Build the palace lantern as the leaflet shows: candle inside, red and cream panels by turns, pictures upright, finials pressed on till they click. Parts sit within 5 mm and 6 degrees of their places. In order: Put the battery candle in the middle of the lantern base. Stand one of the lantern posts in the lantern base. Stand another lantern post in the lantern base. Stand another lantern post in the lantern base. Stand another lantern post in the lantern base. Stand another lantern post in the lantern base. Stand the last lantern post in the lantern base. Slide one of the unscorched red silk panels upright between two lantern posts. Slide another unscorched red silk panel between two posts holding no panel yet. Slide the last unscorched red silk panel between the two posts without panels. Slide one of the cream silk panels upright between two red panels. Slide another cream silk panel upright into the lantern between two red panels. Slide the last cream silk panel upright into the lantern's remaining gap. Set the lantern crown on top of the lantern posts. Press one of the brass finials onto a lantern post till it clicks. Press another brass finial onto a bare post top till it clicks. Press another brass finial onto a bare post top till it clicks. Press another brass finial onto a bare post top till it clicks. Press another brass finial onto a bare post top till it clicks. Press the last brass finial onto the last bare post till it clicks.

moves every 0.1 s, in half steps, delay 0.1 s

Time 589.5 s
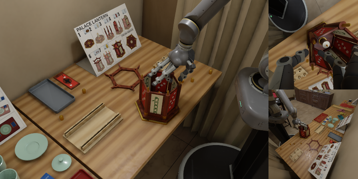C544 R554691472490600497404490472044t500466676i530623658m500533678r470624658e614544445

R476424520t500471500i500501499m500528500
R450436542500498498500t500470500m500528500
R426460562500498496500t500472500m500528500
R410484574500498496500t500470500m500528500
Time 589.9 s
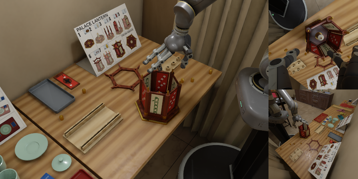C544 R541677483493600497405492470120t500429676i530624657m500572679r470624657e615544445

R404498578500498498500t500477500m500519500
R404500580502498498500t500487501m500514499
R406504580502496498500
R406510578502496498500t500496500
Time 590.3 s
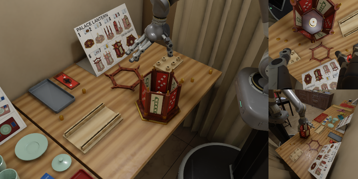C544 R520677500496600497405495468152t500411677i530624657m500590678r470624657e597553457

R408524576502498498500t500496499
R412542572502496498500
R420564564
R432584556504496500500
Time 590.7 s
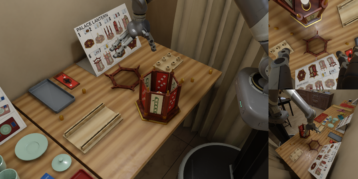C544 R502688516498600498406498466152t500407676i530624657m500591678r470624657e579570469

R446598544
R458610532502498500500
R472614522502498500500
R484614514504496500500
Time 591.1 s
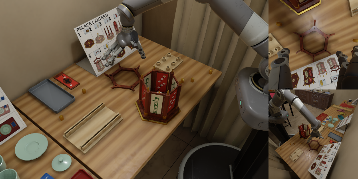C544 R494709522501600498407500464152t500407676i530624657m500591678r470624657e566590477

R492596506
R496570502
R498542500
R500518498
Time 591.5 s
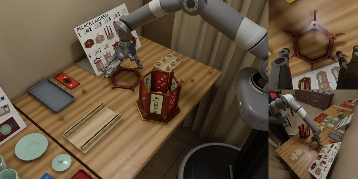C544 R493725523501600500407501463152t500407676i530624657m500591678r470624657e562601480

hold
hold
hold
Rt500498499m500501499
Rt500491495i500499501m500509496r500499501
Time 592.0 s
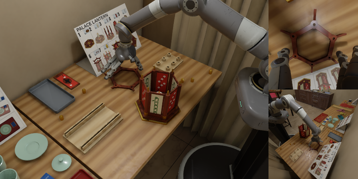C544 R493726523500600500407500463152t500407676i530624657m500591678r470624657e562600480

Rt500481487i500497502m500519489r500497502
Rt500477482i500497501m500524484r500496502
Rt500478483m500519487
Rt500487489i500497501m500512491r500497501
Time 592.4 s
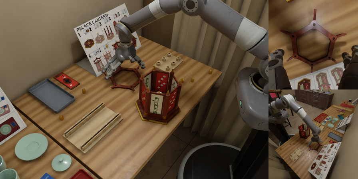C544 R493726523500600500407500463152t500384660i530621659m500615663r470620659e562600480

hold
hold
Rt500499499
R500512500t500510508i500491505m500491505r500491505
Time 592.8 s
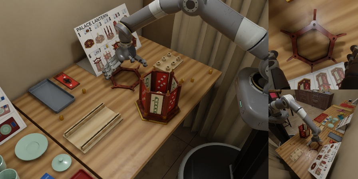C544 R493726523500600500407500463152t500381656i530618660m500618660r470618660e562600480

R500534502t500513511i500487509m500487509r500487509
R502550502i500488508m500488508r500488508
R500550500t500502501i500500499m500500499r500500499
R500536500t500502502i500497502m500497502r500497502
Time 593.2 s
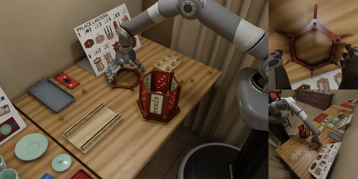C544 R493735523500600500407500463152t500391665i530607668m500607668r470607668e560607481

R500516500t500503502i500496502m500497502r500497502
Rt500509506i500492505m500493505r500492505
Rt500502501i500498501m500498501r500498501
Rt500503501i500499500m500499500r500499500
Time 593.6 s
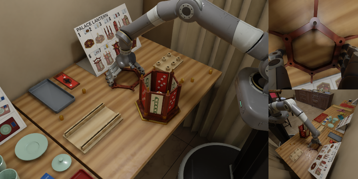C544 R493737523500600500407500463152t500395668i530603670m500603670r470603670e560608481

Ri500499501m500498502r500499501
Rt500508506i500491507m500490507r500491507
Rt500505505
Rt500507505i500489507m500487507r500489507
Rt500513505i500485504m500486504r500485504
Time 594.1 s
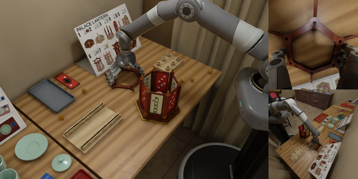C544 R493736523499600500407499463152t500399671i530598674m500597675r470598674e560607481

Rt500505502i500485503m500486503r500484503
R504506500i500497502m500499501r500497502
Rt500513507i500497503m500498502r500497503
Rt500520510i500495504m500496503r500495504
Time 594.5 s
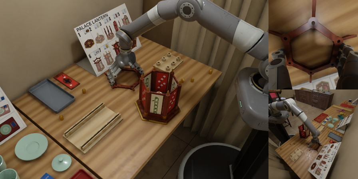C544 R493736523499600500407499463152t500399671i530594676m500594676r470594676e560607482

R500498498t500520509i500492504m500492504r500491504
R500486498t500520508i500489504m500490504r500489504
R500460498m500489504r500488504
R502430500t500518507
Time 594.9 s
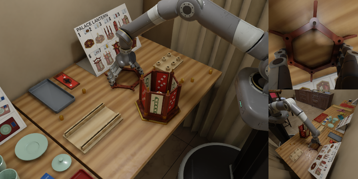C544 R493734523500600500407500463152t500401673i530594676m500594676r470594676e561604481

R504408496
R506398492500502500500
R510394488
R514394482498504498500
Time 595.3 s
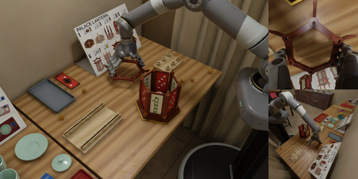C544 R494711521499600501407499464152t500400672i530593677m500593676r470593677e566589477

R520398472
R526402464500504498500
R534408454
R544420444
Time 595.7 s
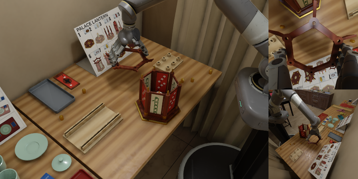C544 R500689514499600501406499466152t500400672i530593677m500593676r470593676e575573469

R552438434498504498500
R558456422
R562474416498504498500
R564488414
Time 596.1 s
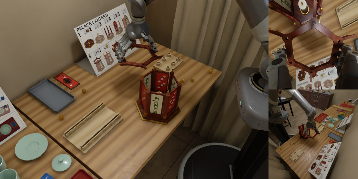C544 R512679497499600500405499469152t500400672i530593677m500593676r470593676e588558458

R566496414500502498500
R566500414500502498500
R564504414498502498500t500520508i500491503m500491503r500490504
R562506418498502498500
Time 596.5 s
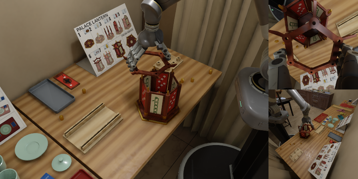C544 R527679478499600500405499470152t500401672i530593677m500593676r470593676e600549448

R552510432
R536516452
R520516476
R506508492
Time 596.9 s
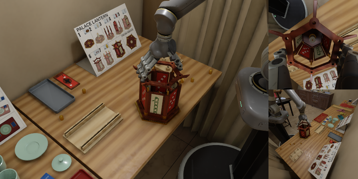C544 R535682467499600500404499471152t500401672i530594676m500594676r470594676e605547443

hold
hold
hold
R500502502500502500500
R500506502
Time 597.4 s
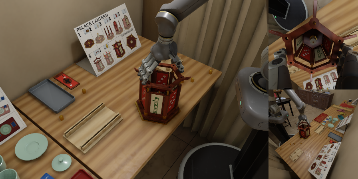C544 R535682467500600500404500471152t500401672i530594676m500594676r470594676e605547443

R500508500502502500500
R500510500
R500510500
R500510500
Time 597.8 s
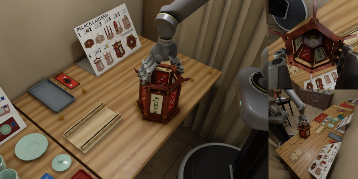C544 R535684467500600501404500472152t500401672i530594676m500594676r470594676e603547444

R500510500
R500510500
R500510500
R500512500
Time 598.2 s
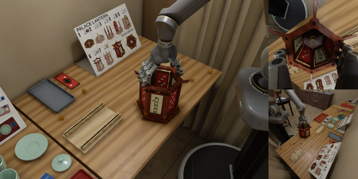C544 R535687467500600501404500472152t500401672i530594676m500594676r470594676e602548444

R500512500
R500510500
R500508500
R500510500
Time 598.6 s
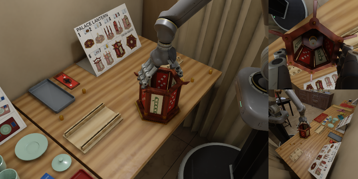C544 R535690467500600501404500472152t500401672i530594676m500594676r470594676e600549445

R500508500
Ri500490504m500490504
hold
hold
R500500500500500500500
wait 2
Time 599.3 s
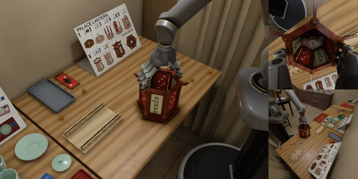C544 R535690467499600501404499472152t500399671i530596675m500596675r470596675e600549445

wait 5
Rt500513506i500493503m500492503r500493503
Rt500504502i500498501m500498501r500498501
Rt500499499i500501499m500501499r500501499
Rt500498499i500502499m500503499r500502499
Rt500497498i500503498m500504498r500503498
Rt500496497i500505497m500505497r500505497
Rt500495497i500506496m500505497r500507496
Rt500497498m500504497
Rr500503498
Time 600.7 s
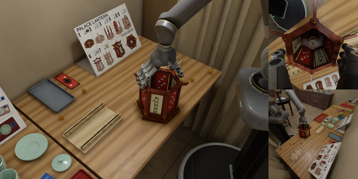C544 R535690467499600501404499472152t500395668i530601672m500601672r470602672e600549445

hold
R500496500
R500482500500500498500
R500466500
R500456502
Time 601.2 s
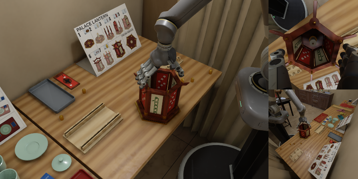C544 R535688467500600501404500472152t500395668i530602671m500602671r470602671e602548444

R502456502
R500472500
hold
hold
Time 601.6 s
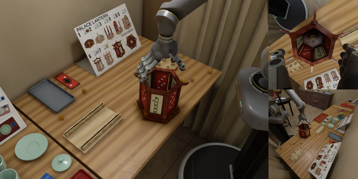C544 R535680467500600501404500472152t500395668i530602671m500602671r470603671e606546443

hold
Rt500501500i500501500
Rt500502501i500505498m500499501r500504498
Rt500506504i500512494m500495504r500512493
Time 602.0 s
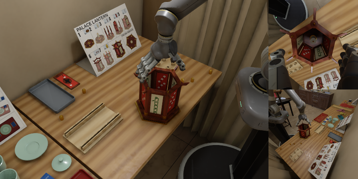C544 R535680467500600501404500472152t500396669i530605670m500602671r470604670e606546443

Rt500509506i500518489m500491506r500514492
Rt500510506i500513491m500490506r500516489
Rt500508505i500510492m500492504r500509494
Ri500506495r500507495
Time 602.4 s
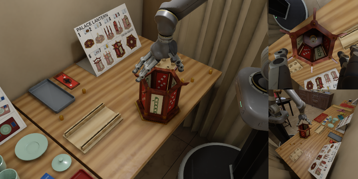C544 R535680467500600501404500472152t500405675i530621659m500592677r470621660e606546443

Rr500504497
Rr500503498
R504498504t500506500m500494500
R518492518500498500500t500512500m500487500
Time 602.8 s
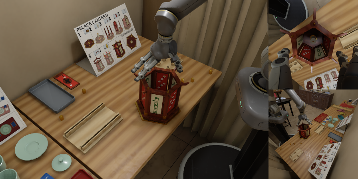C544 R535680467500600501404500472152t500408676i530625657m500589678r470625657e606546443

R538486536500494502500m500488500
R562486558498488502500t500510499m500489500
R580490576498482500500t500508499m500488500
R588496584498478500500t500507500m500488500
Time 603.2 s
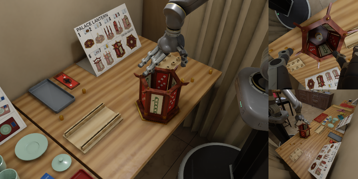C544 R551677482499600500408499461125t500423676i530625657m500571678r470625657e615544444

R590500586498476502500t500507500m500488500
R592502586500476502500t500507500m500488500
R590510586500476500500t500507500m500488500
R586528582500476500500t500508500m500488500
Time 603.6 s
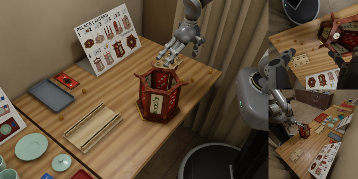C544 R568678498497600498416496447106t500429676i530625657m500558678r470625657e621543447

R582548578500478500500t500509500m500488500
R572570568500480500500t500509500m500488500
R560588558500484500500t500510499m500488500
R546604544t500510499m500488500
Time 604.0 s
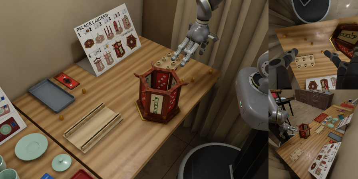C544 R584693514497600496425495434083t500439676i530625657m500544678r470625657e616548461

R532612532t500510500m500488500
R520614518t500510500m500488500
R510608510t500512500m500490500
R504582504t500512500m500495500
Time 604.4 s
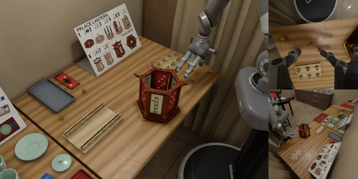C544 R590718519497600496425495434057t500450676i530625657m500531678r470625657e608560482

R500554500t500512500m500496500
R498526498t500512500m500498500
Rt500512500
Rt500501500m500498500
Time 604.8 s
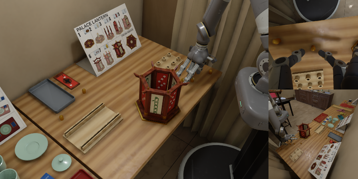C544 R590726519497600497425496434041t500463676i530625657m500527678r470625657e607565488

Rt500504499i500498502m500492498r500498501
R500504500t500505500i500500501m500501500r500500499
R498518500t500506499i500499501m500495498r500499501
R498532500t500510498i500495504m500490497r500495504
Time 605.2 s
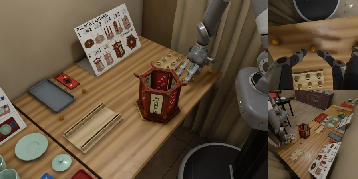C544 R590727519497600497425496434033t500468676i530624657m500524677r470624657e606566489

R498536500t500501500i500500499m500501500r500501500
R498530498t500503501m500500502
R500516498t500502501m500500502
Rt500504500m500498501
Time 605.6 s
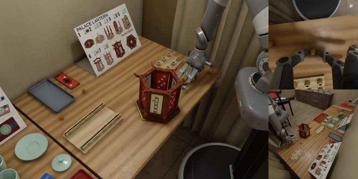C544 R590733519497600497425496434026t500472676i530619662m500521678r470624658e605570493

Rt500505500m500496500
Rt500505500m500496500
Rt500504500i500506495m500495500
Rt500499500m500499500
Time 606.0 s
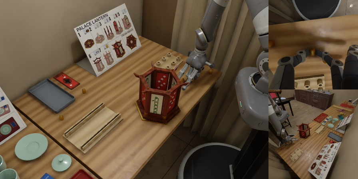C544 R590733519497600497425496434018t500476676i530621661m500518678r470623658e605570493

Rt500509497i500503497m500486494r500499501
Rt500518493i500497502m500473487r500496504
Rt500524489i500492507m500465481r500492507
R500496500500498500500i500492506m500467482r500491507
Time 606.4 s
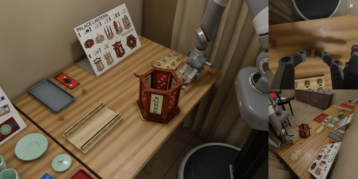C544 R590733519497600497425496434014t500478675i530620661m500515677r470620661e605570493

R500484500t500524489i500492506m500466482r500492506
R500470500t500523490i500492506r500492506
R500448500i500492505r500492505
R498428498500498500500i500492505r500493505
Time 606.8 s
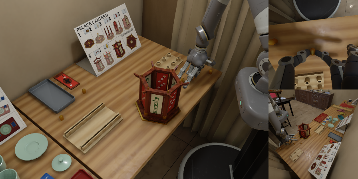C544 R590727519497600497426496433014t500478675i530610669m500515677r470610669e607565488

R498406496500496500500i500493504r500497502
R496392494500496500500i500493504r500497502e526438412
R494386488498496500500i500493504r500501499
R490386482498494498500
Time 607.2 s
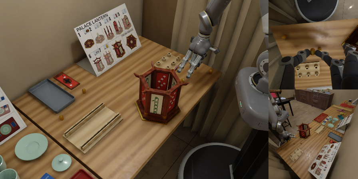C544 R589704517496600497428495431014t500478675i530601674m500515677r470603673e614552470

R486390476498494498500
R480396466498494498500
R470412450500494498500
R462434434500494498500
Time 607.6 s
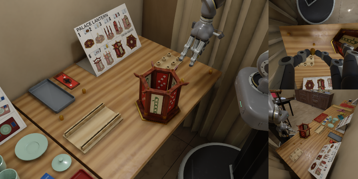C544 R584681509497600498431496427014t500478675i530599675m500515677r470603673e624543450

R454462418498494500500
R448486408498494500500
R444498402498494500500
R442500400498494500500
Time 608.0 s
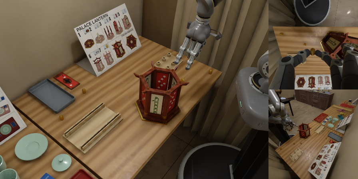C544 R573676490497600498435496424014t500478675i530599675m500515677r470603673e628541440

R442500400498496500500
R444500402498496500500
R450502410498496500500
R458504426498496500500
